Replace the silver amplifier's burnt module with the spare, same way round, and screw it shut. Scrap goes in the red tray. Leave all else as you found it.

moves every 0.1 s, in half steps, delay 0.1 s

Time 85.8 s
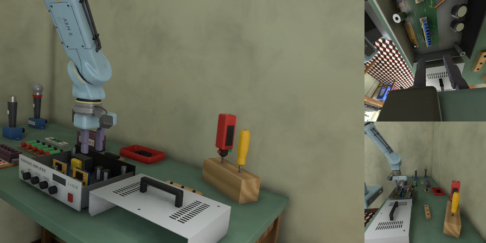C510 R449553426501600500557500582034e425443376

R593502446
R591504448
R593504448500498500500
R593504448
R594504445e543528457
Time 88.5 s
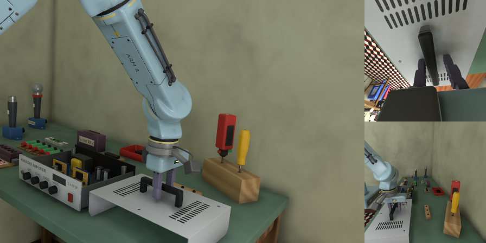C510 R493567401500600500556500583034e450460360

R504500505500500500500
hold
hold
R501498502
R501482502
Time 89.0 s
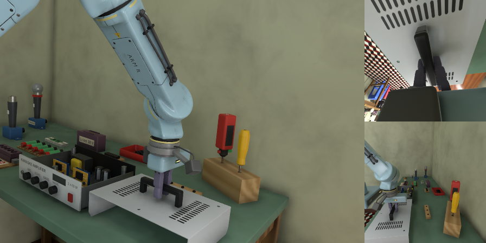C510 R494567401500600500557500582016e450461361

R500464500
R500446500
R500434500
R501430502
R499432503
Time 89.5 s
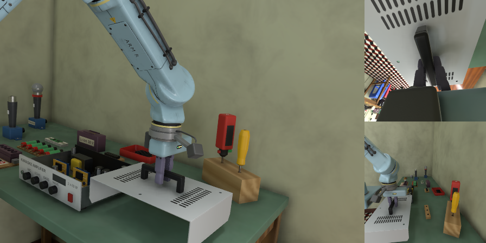C510 R494555401500600500557500582016e443454359

R493432505
R484432509
R465442525
R445458539
R426476551e460474518
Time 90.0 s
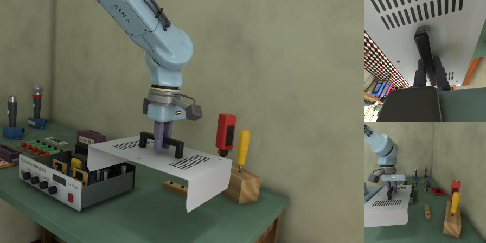C510 R489539405500600500557500582016e432446362

R417494552
R416502555
R417500557
R416500555
R415502556
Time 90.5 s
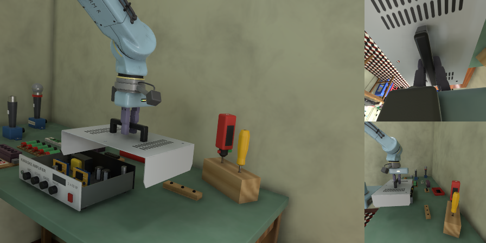C510 R467538421500600500557500582016e423441369

R415502557
R417500557
R415500556
R418502554
R427512549
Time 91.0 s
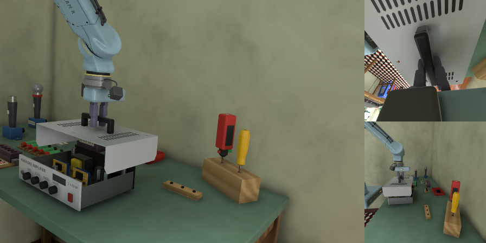C510 R444539436500600500557500582016e416439378

R440522539
R464526523
R485524510
R498514501
hold
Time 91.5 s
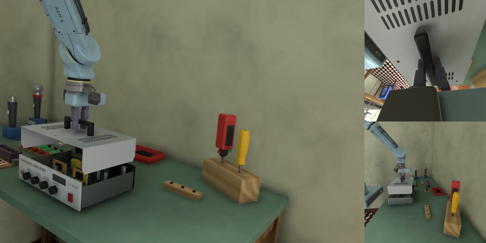C510 R433546444500600500557500583016e418441384

hold
R502500499
R503506497
R503512497
R502518499
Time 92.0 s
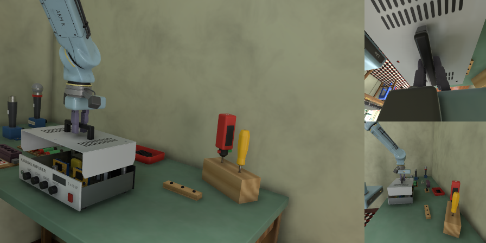C510 R434548443500600500556500583016e419442385

R500526500
R500530500e523514515
R500534500e524516516
R500536500e521516520
R499534498e517516521
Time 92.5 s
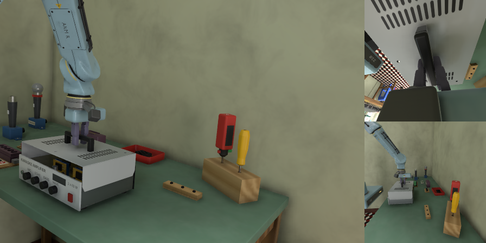C510 R434557444500600500556500583016e425446389

R500528500e514514518
R500522500e510512515
R500516500e507510512
R499512498e506508509
R499510498e503506507
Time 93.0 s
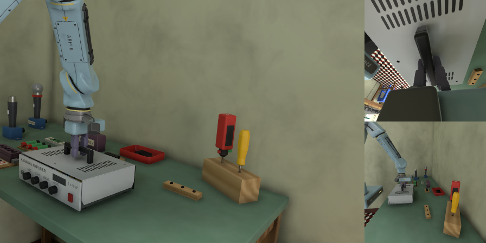C510 R434564444500600500556500583016e429448393

R500504500e501506504
hold
hold
hold
R500502500497500499510
hold
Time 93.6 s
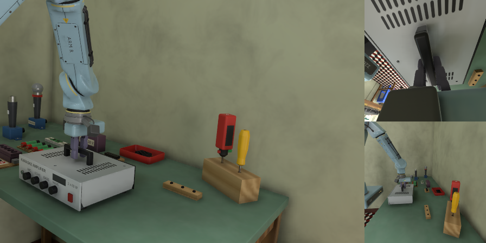C510 R434564443500600500556500583017e429449394

R499500498500500500500
R498494494
R499476496
R502454499500502500500
R516434498500512500500
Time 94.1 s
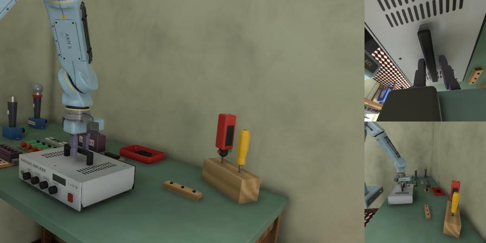C510 R434559443500600500557500582026e426446390

R537426496501524502500
R560440493503538503500
R574460492503548503500
R581476492503552503500
R581484493503552503500
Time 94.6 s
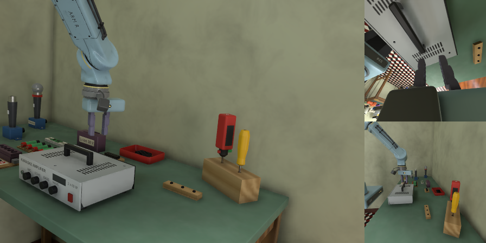C510 R449545441499600503582499557026e424443382

R583494497505554502500
R579504503504552500500
R575518511504552500500
R576530519504554500500
R575546526504552500500
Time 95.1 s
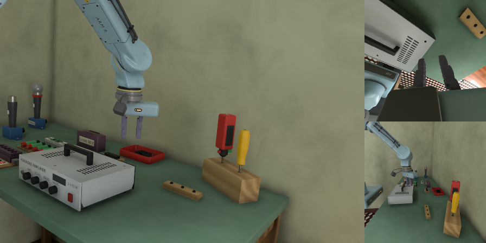C510 R471548442500600508600500510026e433449384

R571560532504550499500
R567570538504548499500
R562572542504546499500
R562576542504546499500e547566552
R562576542503546497500e542568552
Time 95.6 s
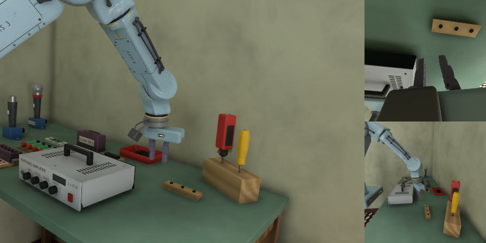C510 R489566451504599511594500465026e447464397

R553566537503540497500
R539550528504530499500
R523528515502518499500
R509508505
hold
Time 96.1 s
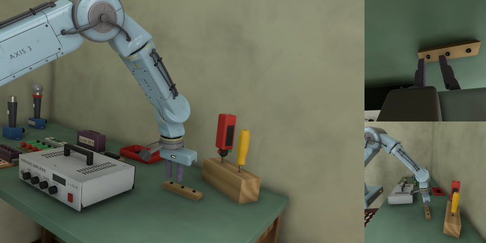C510 R499577457507599511583500444026e452475405

hold
R499510503500500500493
R501518502
R503520501
R504512499
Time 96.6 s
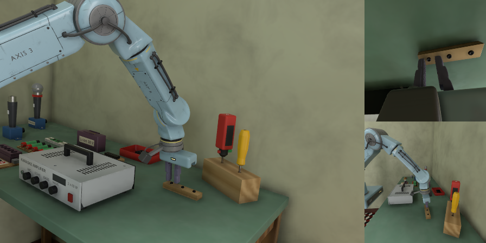C510 R499580457507599511583500444019e453477406

R502506499
R502502499
hold
hold
R500500500502500499489
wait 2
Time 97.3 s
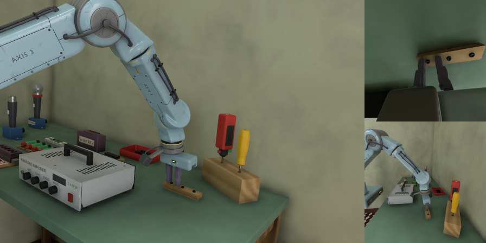C510 R499581457508599512583500444016e453477405

hold
R500502500500500500497
hold
R500498500
R500496500
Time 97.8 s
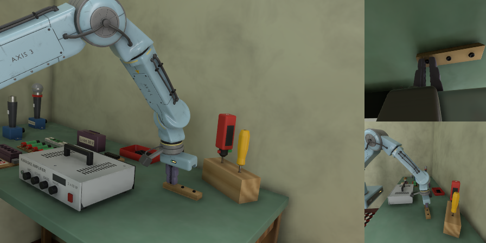C510 R499581457508599512583500444008e453477405

R500488500
R500478500
R494468502
R483460505
R458458508
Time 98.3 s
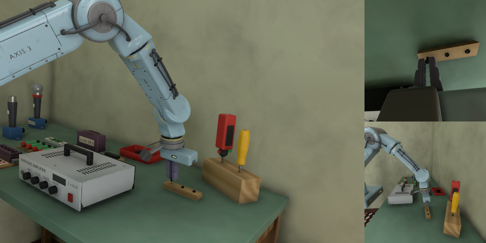C510 R499575458508599512583500444008e451473404

R428462514
R409470519
R403474521
R402474520498500501500
R402474520
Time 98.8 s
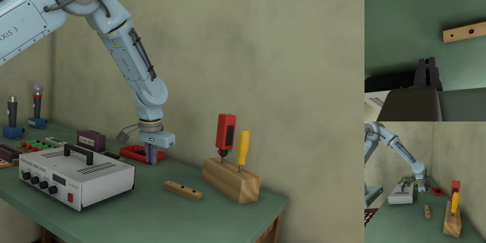C510 R477566462508599512583500444008e436460407

R404474519
R405474521
R403474521
R402476520
R402474520
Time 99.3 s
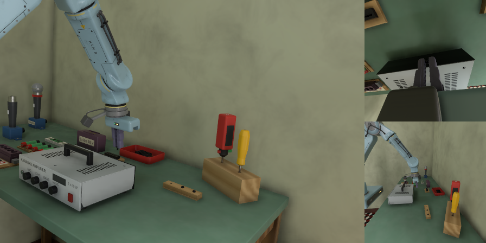C510 R451559468508599511583500444008e420451410

R401474522
R407480520
R409488519
R424504515
R449526512
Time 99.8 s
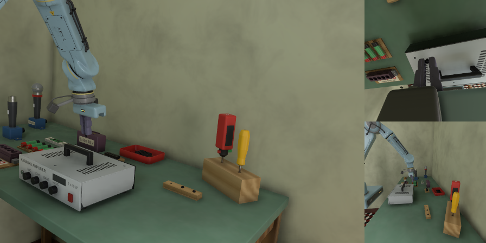C510 R425554474508599511583500444008e405447412

R471536507
R488534503500500500500e506514521
R497524499
hold
R500502500
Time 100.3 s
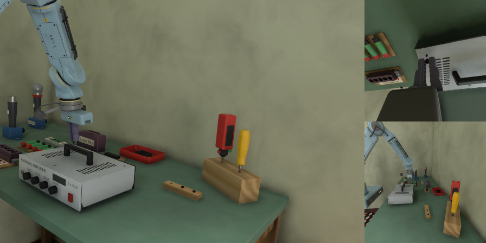C510 R420562476508599511583500444008e406449417

hold
hold
R499504503507500495500
R499506503513500490500
R499508503
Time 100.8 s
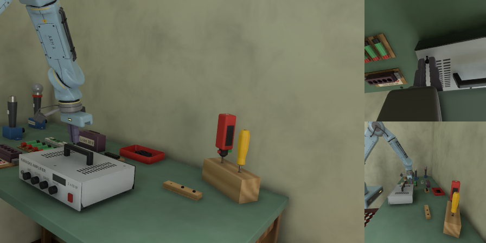C510 R420562476511598516583500444008e403449418

R501506502
R503508501
R499506498
R499508498
R500508500
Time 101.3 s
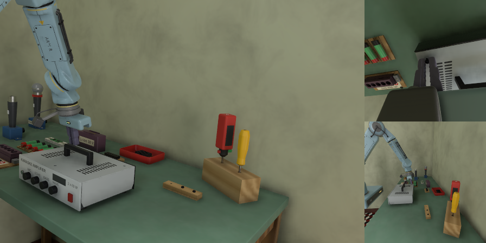C510 R420564476512598517583500444008e403449419

R500508500
R502506499
hold
hold
R500506500500500500511
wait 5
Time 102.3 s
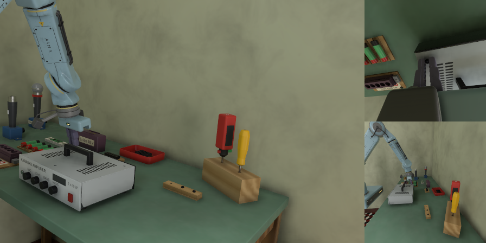C510 R420565476512598517583500444009e403450419

hold
hold
R502498499
R500492500
R499484503
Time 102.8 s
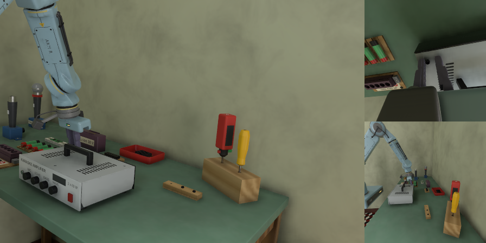C510 R419565476512598517583500444019e403450419

R497478503
R503470501
R511460496
R533460491
R562472484498500501500
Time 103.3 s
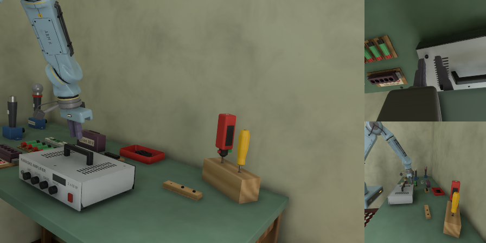C510 R423556475512598517583500444019e403446413

R586486479
R595496475498500501500
R594504476
R595508475499500503500
R595510475499500503500
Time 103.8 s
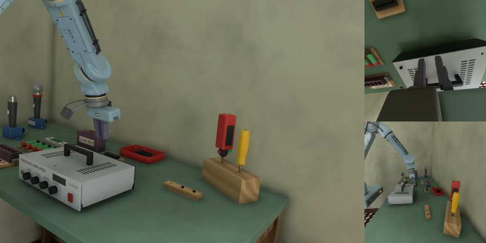C510 R447555469511598516583500444019e417448407

R595514475498500501500
R592520476498500501500
R592524476498500501500
R592530476498500501500
R588536478498500501500
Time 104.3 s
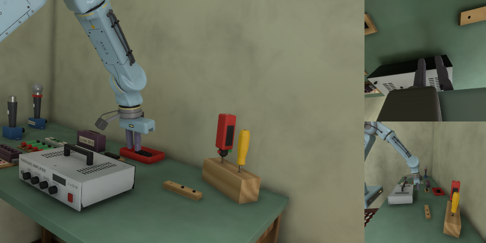C510 R473561461510599514583500444019e433456404

R588540478498500501500
R588542478498500501500
R586540479498500501500e562554488
R586542479498500501500
R580540479
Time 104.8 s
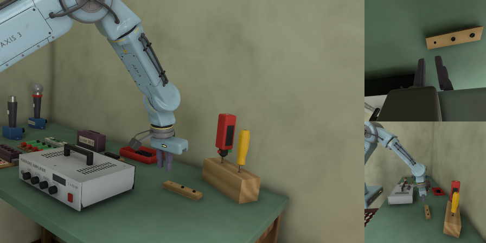C510 R497572455508599512583500444019e450470402

R566534482498500501500
R545520489
R521510494
hold
hold
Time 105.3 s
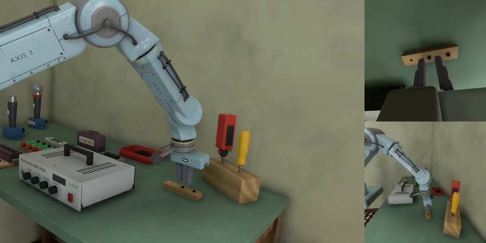C510 R507577452508599511583500444019e456478401

hold
R501508502
R503516501
R504518499
R505514496
R503508497
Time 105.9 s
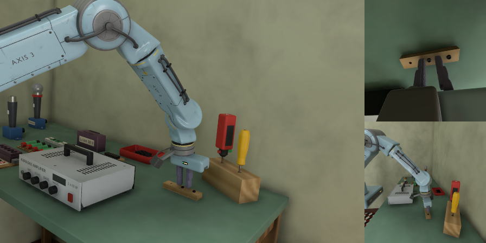C510 R507580452508599511583500444019e457480401

hold
hold
R500500500500500500488
hold
hold
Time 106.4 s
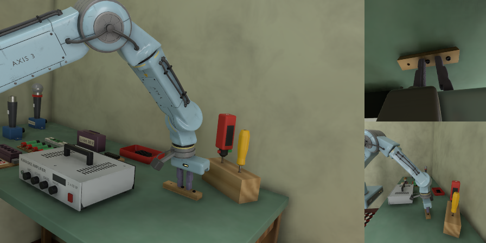C510 R508581451508599511583500444011e457480401

hold
hold
hold
R500498500500500500497
R500496500
R500488500
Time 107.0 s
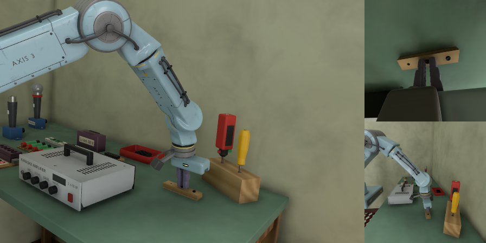C510 R508580451508599511583500444008e457479401

R500478500
R488470498
R467462492
R443450486
R428440481
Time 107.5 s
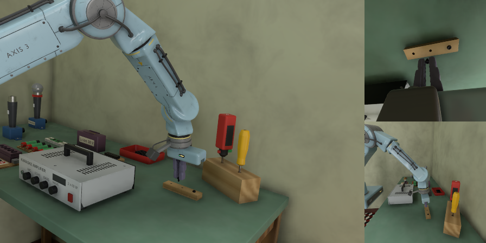C510 R501571450508599511583500444008e451470399

R419432481
R415430480
R412432479
R412436479
R409444478
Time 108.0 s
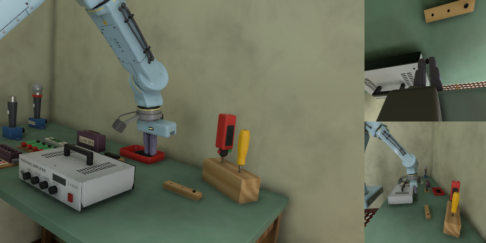C510 R478553445508599511583499444008e432450392

R405456478501500502500
R398470476
R395488473
R395504473
R397516474
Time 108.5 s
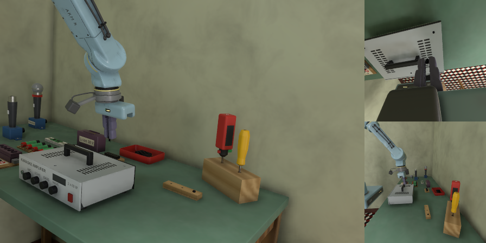C510 R450547439508599512583500444008e412439386

R398524476
R402528476
R416534479
R438542484
R461544490
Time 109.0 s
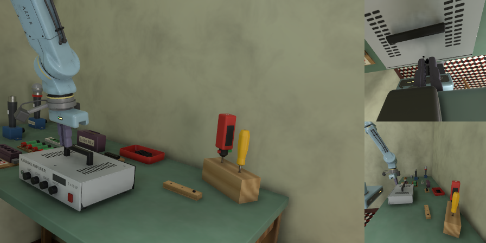C510 R426556433508599512583500444008e403436388

R483538496
R495526498
R500512500499502498500
hold
R498500501500500500500
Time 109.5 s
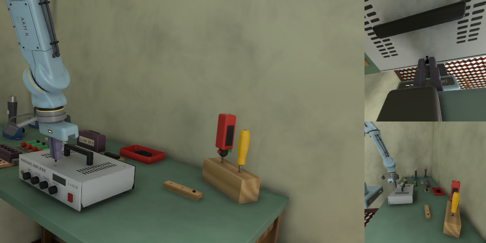C510 R424562433508599511583500444008e404438393

hold
hold
R500506500
R500514500
R500514500
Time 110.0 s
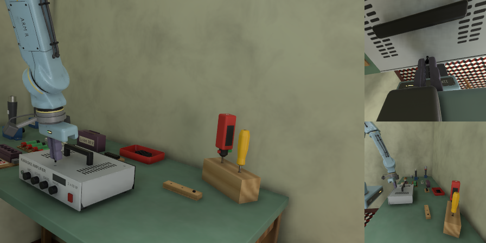C510 R424563433508599512583500444008e405439395

R500508500
R499506498
R499508498
R500508500
R500506500
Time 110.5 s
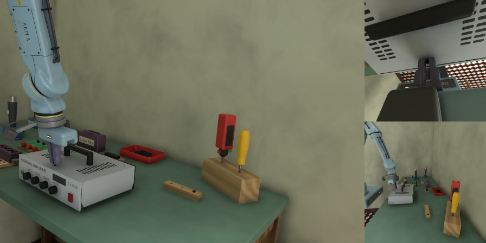C510 R424565433508599512583500444008e406440397

R500504500
hold
hold
R500504500500500500511
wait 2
R502504499
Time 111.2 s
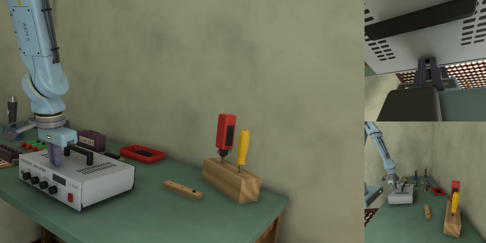C510 R424565433508599512583500444019e405440398

R500498500
R498492501
R499486503
R499480503
R503468501
